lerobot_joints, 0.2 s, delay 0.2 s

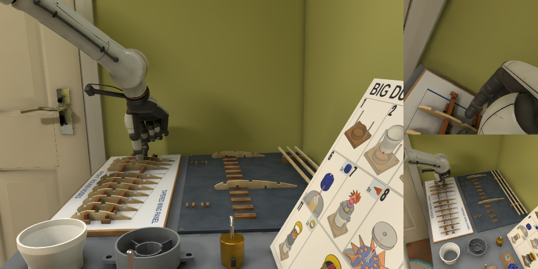R joints -33 21 104 38 39 -87, 517 427 28, 0 3 -100, 28 96 3, 11, tips 21 43 177, 22 87 178, 9 62 99, -14 58 88, -31 56 80. Torso joints 442. Base. Camera 535 -631 288, 15 97 -19, 99 -16 -3
{"j1.pos": -32.8, "j2.pos": 21.3, "j3.pos": 103.8, "j4.pos": 38.4, "j5.pos": 39.3, "j6.pos": -87.4, "grip.pos": 8, "thumb_x.pos": 21.1, "thumb_y.pos": 42.6, "thumb_z.pos": 176.6, "index_x.pos": 21.9, "index_y.pos": 87.5, "index_z.pos": 178.2, "middle_x.pos": 9.3, "middle_y.pos": 62.3, "middle_z.pos": 99.0, "ring_x.pos": -14.0, "ring_y.pos": 58.1, "ring_z.pos": 88.3, "little_x.pos": -30.8, "little_y.pos": 56.2, "little_z.pos": 79.8, "t1.pos": 442.3, "forward.pos": 0.0, "left.pos": 0.0, "turn_left.pos": 0.0}

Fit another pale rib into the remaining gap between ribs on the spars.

{"j1.pos": -32.7, "j2.pos": 20.3, "j3.pos": 102.9, "j4.pos": 35.9, "j5.pos": 40.9, "j6.pos": -85.4, "grip.pos": 6, "thumb_x.pos": 21.1, "thumb_y.pos": 46.1, "thumb_z.pos": 176.6, "index_x.pos": 21.2, "index_y.pos": 88.4, "index_z.pos": 178.8, "middle_x.pos": 8.3, "middle_y.pos": 63.5, "middle_z.pos": 102.9, "ring_x.pos": -14.0, "ring_y.pos": 58.7, "ring_z.pos": 92.2, "little_x.pos": -30.0, "little_y.pos": 56.6, "little_z.pos": 83.1, "t1.pos": 442.3, "forward.pos": 0.1, "left.pos": 0.0, "turn_left.pos": 0.0}
